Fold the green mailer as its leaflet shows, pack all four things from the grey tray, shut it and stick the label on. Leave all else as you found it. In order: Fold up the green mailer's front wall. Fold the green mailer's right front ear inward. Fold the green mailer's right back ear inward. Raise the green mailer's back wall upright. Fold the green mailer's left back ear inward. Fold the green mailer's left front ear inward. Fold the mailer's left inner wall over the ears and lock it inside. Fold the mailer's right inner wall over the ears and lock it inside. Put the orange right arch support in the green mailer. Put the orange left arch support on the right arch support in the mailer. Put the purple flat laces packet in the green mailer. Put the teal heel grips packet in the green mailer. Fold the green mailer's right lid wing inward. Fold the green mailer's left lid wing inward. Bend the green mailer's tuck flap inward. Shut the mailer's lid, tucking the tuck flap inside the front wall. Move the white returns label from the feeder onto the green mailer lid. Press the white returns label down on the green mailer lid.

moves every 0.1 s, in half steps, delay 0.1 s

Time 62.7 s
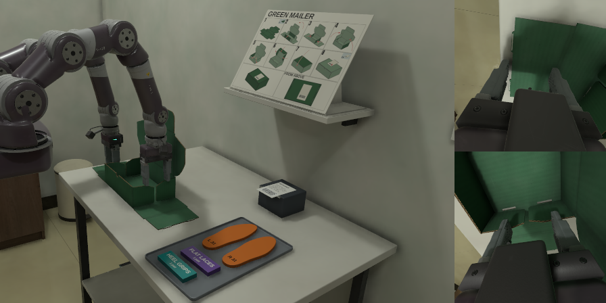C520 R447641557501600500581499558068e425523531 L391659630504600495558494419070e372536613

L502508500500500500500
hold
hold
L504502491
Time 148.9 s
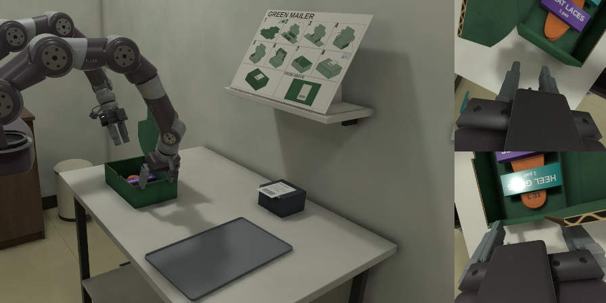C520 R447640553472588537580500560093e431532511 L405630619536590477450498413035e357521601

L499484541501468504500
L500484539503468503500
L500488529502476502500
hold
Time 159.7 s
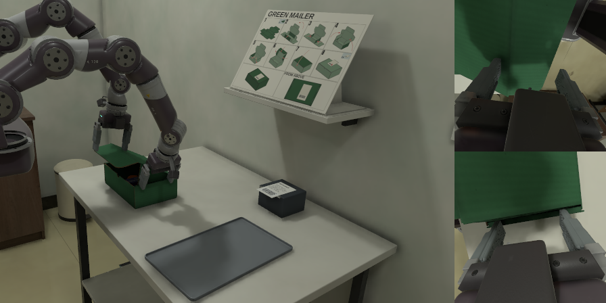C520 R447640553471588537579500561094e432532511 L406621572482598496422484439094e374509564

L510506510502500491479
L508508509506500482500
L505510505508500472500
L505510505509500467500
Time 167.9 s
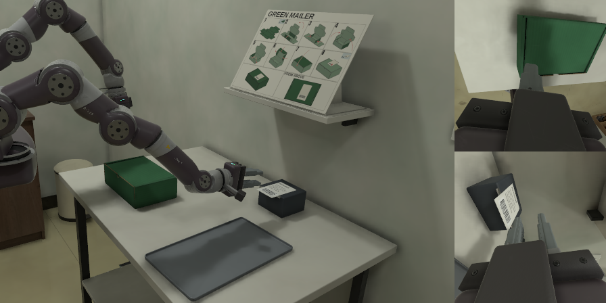C520 R531626541580514558512401508026e433575492 L411616604519597483552476418000e359510584

R498538500e502546500 L498540500e500544502
R498540500e502546502 L496540499e500544502
R498536500e502540500 L498536498e498542500
R498522498e500530500 L498524500e495534497
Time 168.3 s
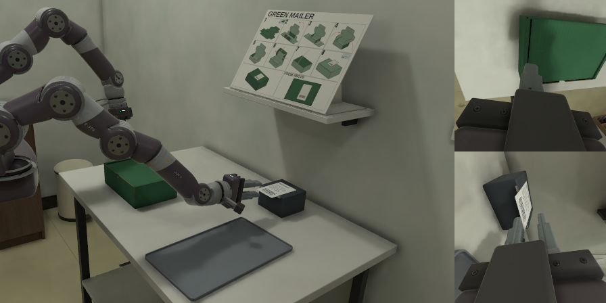C520 R531636541580514558512401508026e433584492 L410626604519597483552476418000e359519584

Re500514500
hold
hold
hold
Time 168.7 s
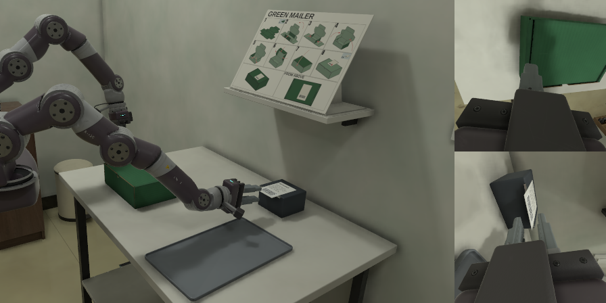C520 R531638541580514558512401508026e433587492 L410629604519597483552476418000e358523584

R498500500
R505500505
R525504521
R540506534e531538520 Le500502502
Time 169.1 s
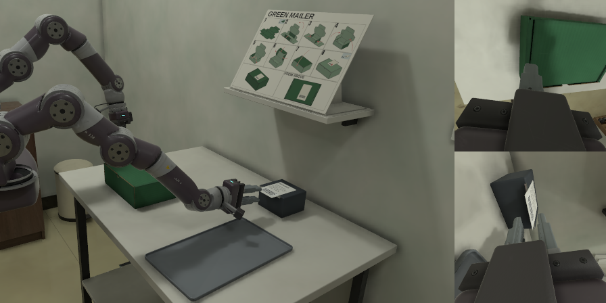C520 R532639541580514558512401508026e433588492 L410629604519597483552476418000e359523584

R537506531500500498500e527536519 Le500502502
R525502519
R510498508
R500496502
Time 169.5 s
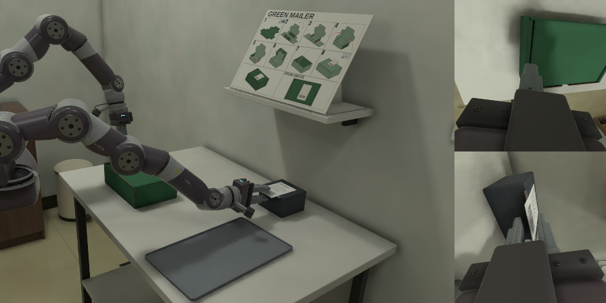C520 R540641547580514558511401508026e438595495 L411629604519597483552476418000e359523584

hold
hold
R498498500500500500474
hold
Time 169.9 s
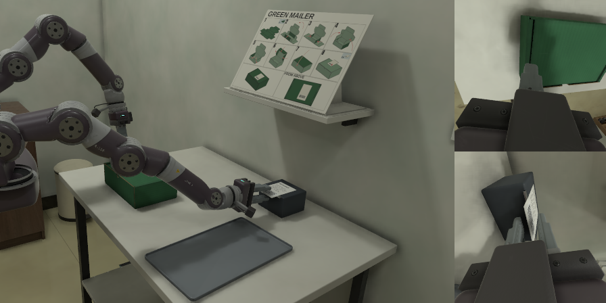C520 R540641548580514558511401508026e438596495 L410629604519597483552476418000e359523584

hold
R498504498
hold
R495496497
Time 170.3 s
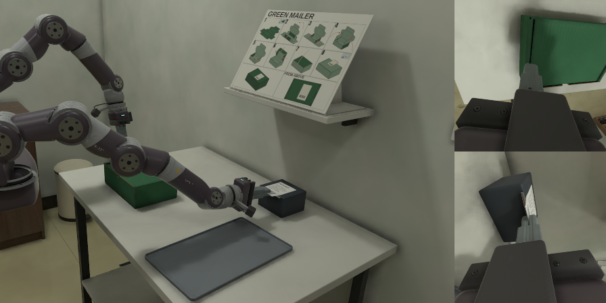C520 R540640548580513558510401508000e438596495 L410629604519597483552476418000e359523584

R493486495
R486466491
R476446485
R466434483
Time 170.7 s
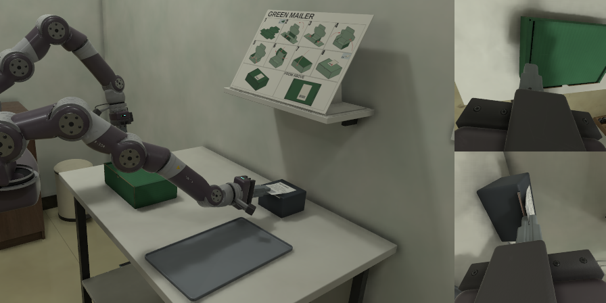C520 R539637547580514558511401508000e437591495 L411629604519597483552476418000e359523584

R456436487
R436454499
R415472514500498500500
R400484521
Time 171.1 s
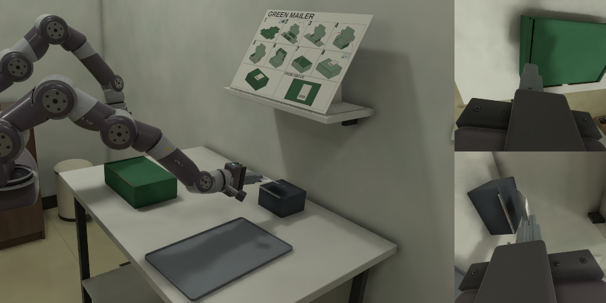C520 R530625544580514558511401508000e431575493 L410629604519597483552476418000e359523584

R397490524500498502500
R397492524
R399494524498498500500
R397494524e452462514 Le502502502
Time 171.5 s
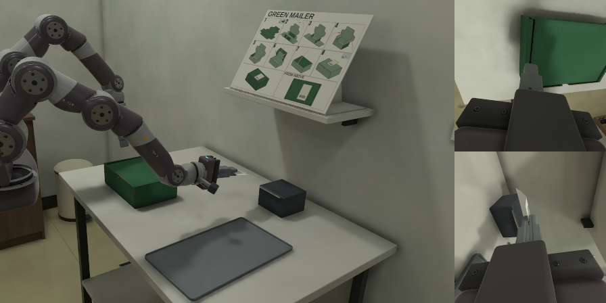C520 R509623549580515558512401508000e420564495 L410629604519597483552476418000e359523584

R397494526500496500500e461460519 Le502502502
R397494526e464458522 Le500502502
R397494524e465460528 Le502502500
R399492524500498500500e461466527 Le500502502
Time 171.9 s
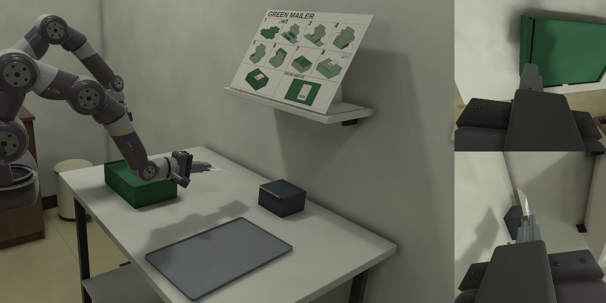C520 R488622554579516559512401510000e410555499 L410629604519597483552476418000e359523584

R399492524e456470526 Le502502502
R397494524500498502500e457474530 Le500502502
R397494524e453480528
R399494526500498500500e447484528 Le502500502
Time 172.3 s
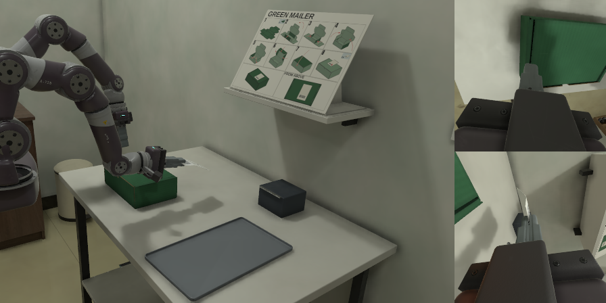C520 R466621558579517560513401510000e401548505 L410629604519597483552476418000e359523584

R397494526
R398500530498498500500
R401504535498498502500
R402510539499500504500
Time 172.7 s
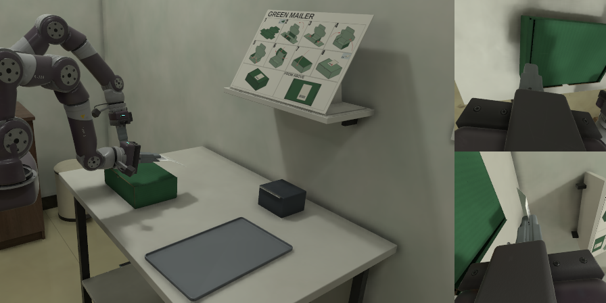C520 R446621564578518560514402511000e390545510 L410629604519597483552476418000e359523584

R402512541497500505500
R431510529
R470504513
R494500501
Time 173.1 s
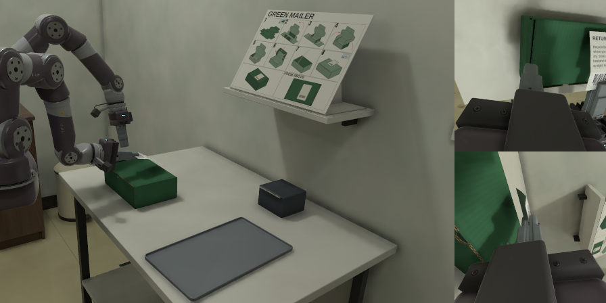C520 R427623572578520559516402513000e378546516 L410629604519597483552476418000e359523584

hold
hold
hold
hold
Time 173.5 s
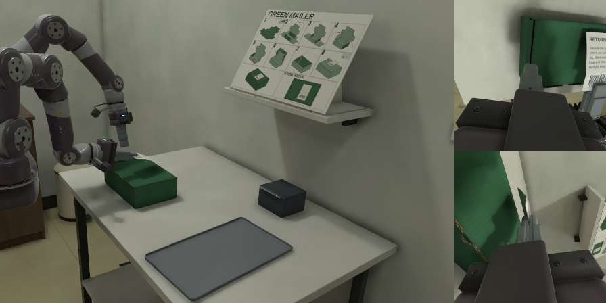C520 R427623572578521560516402513000e377546516 L410629604519597483552476418000e359523584

R499498496
hold
hold
hold
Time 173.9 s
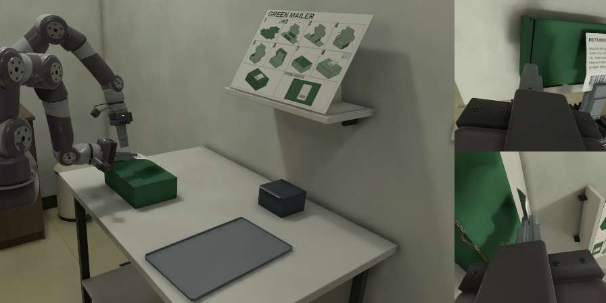C520 R427623572577521560516402513000e377546516 L410629604519597483552476418000e359523584

R497510495 L522502479
R496520491 L547506461500500498500
R496526489 L559508453
R496524489 L557506453
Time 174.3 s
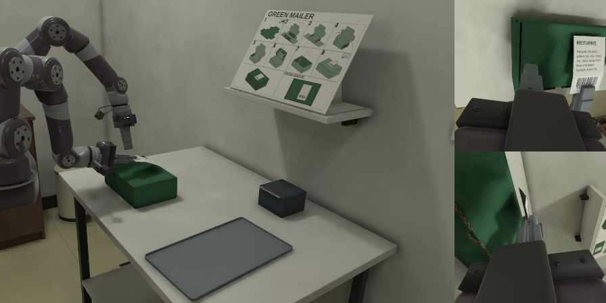C520 R426626571578521560516402513000e378548517 L416630600520597483552475418000e362525582

R492524491 L557506453
R490524492498500502500e499514516 L557504453e520514488
R488524490497500505500e497510517 L557506453e532526477
R488524490497500505500 L558506455
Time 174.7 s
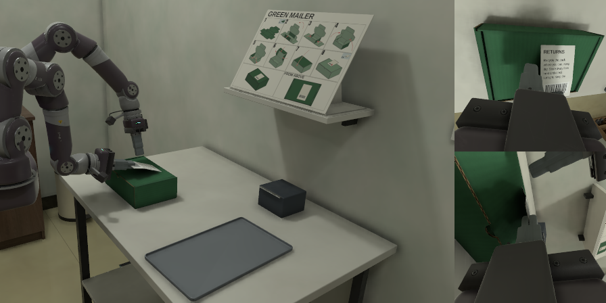C520 R425631569577522560517402513000e377552519 L429632590520597483552475418000e369528577

R492524491497500503500 L558506455
R494520493497500503500 L554508456
R495512495 L533526473
L512540489
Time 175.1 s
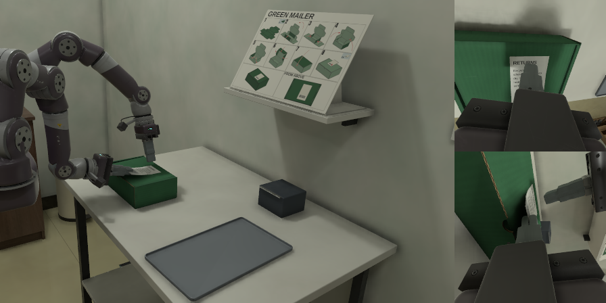C520 R423637568577525559520403516000e377554521 L440634581519597483552476418000e375535572

L500534500
L498520500
L498508498
hold
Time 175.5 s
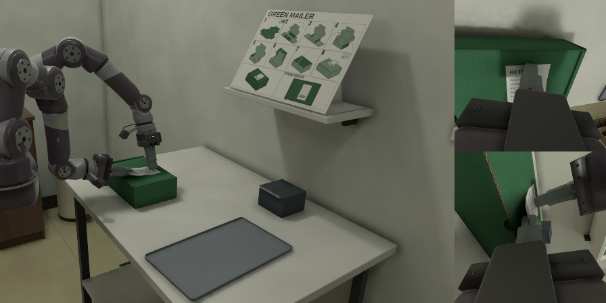C520 R423637568577525559520403516000e376554521 L441640580520597483552475418000e378539572

L498504498
R498498498500500502512
R488496492
R482490481
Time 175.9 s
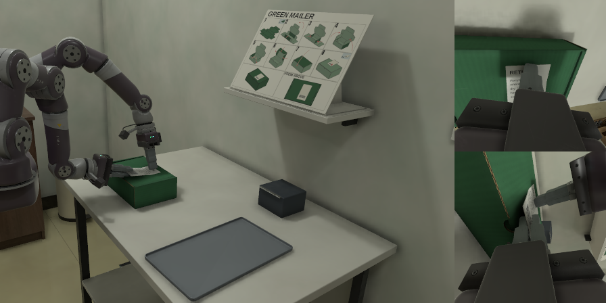C520 R423636568577525559520403515011e377554521 L441640580520597483552475418000e378539572

R490486461
R511478445500500500511
R536474431498500500500
R555472423498500502518 L498502498
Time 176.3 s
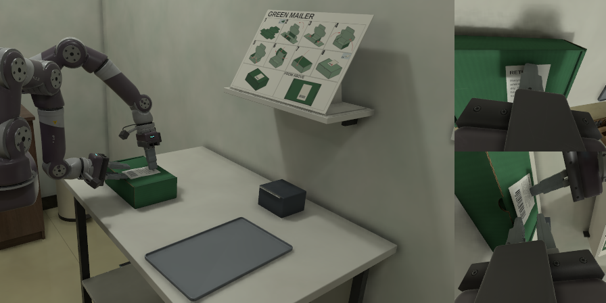C520 R423633559576526559521403516024e376551518 L441640580520597483552475418000e378539572

R567472422497500503500e573462460 L495494497e500500500
R570472424497500503518e579462459 L491484494e493486497
R570474424497502505500 L476486483
R570472424497502505517 L464494473
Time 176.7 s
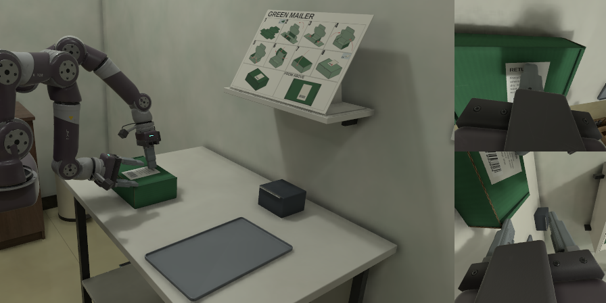C520 R437627543575530559524405518060e390543509 L440639580520597483552475418000e378538572

R569472422497500505500 L471508478
R566474427497500503518 L486516491
R543486454e529482455 L496514499
R515494485498502500500e514492489 L498504500e504504501
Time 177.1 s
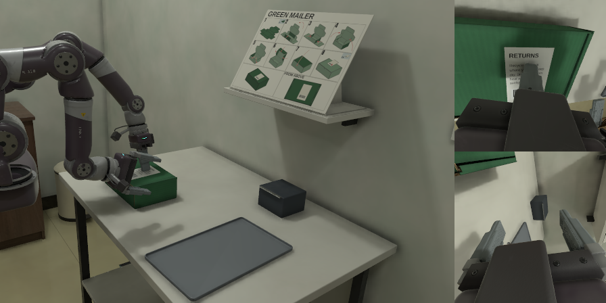C520 R451622528574533558526406521094e402535492 L435641576520597483552475418000e376535570

R500498500 L496494499
L491484496
L476484483
L464494473
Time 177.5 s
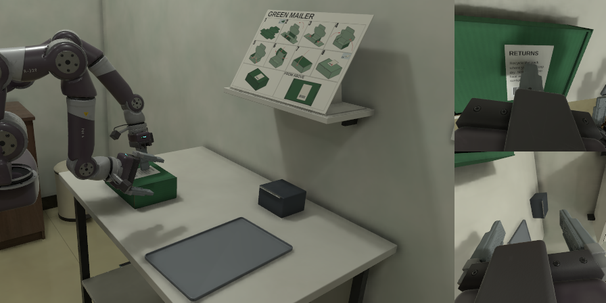C520 R452622527574534557527406521094e404534491 L434639575520597483552475418000e376534570

L469510478
L485518489
L495514497
L498504500
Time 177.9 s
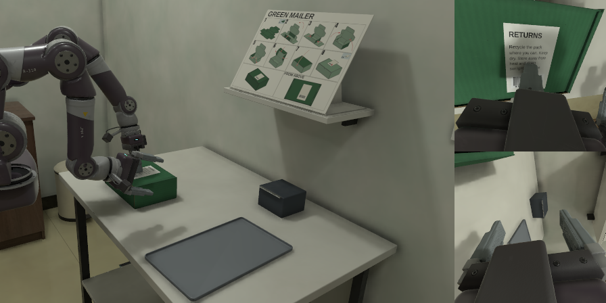C520 R452622527574534557527406521094e404534491 L429641571520597483552475418000e374531568

L498494498
L493484495
L476484483
L462494473
